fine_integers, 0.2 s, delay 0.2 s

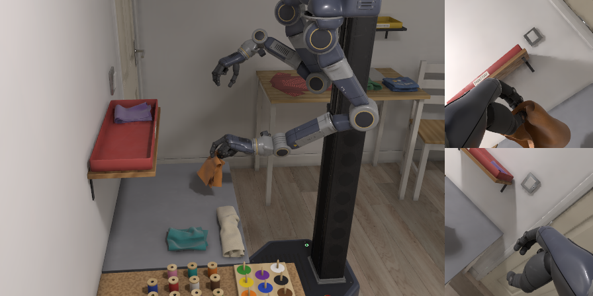R 334 -230 324, 25 6 -97, 93 25 26, 40, tips 15 19 124, 24 74 125, 6 74 125, -10 41 66, -21 39 60. L 398 134 173, 76 -5 -65, -65 4 -76, 0, tips 16 -43 122, 23 -59 125, 7 -58 124, -10 -43 56, -22 -42 51. Base. Camera 515 1616 942, -8 -89 -44, -100 9 0
33384,-23012,32414,18015,23494,3072,3987,1516,1930,12420,2366,7421,12533,628,7413,12524,-952,4073,6561,-2146,3897,6002,39840,13390,17317,-16620,17725,-8118,44,1636,-4277,12182,2303,-5885,12492,660,-5756,12432,-1020,-4295,5599,-2205,-4191,5090,0,0,0

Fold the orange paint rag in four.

33469,-23094,32364,18022,23503,3075,3971,1509,1955,12419,2378,7447,12535,621,7471,12515,-955,4080,6488,-2131,3899,6014,46031,9751,16284,-16874,17840,-7840,0,1717,-5158,11858,2194,-5158,12304,601,-5177,12140,-1032,-4321,5590,-2166,-4188,5083,5,-6,-3
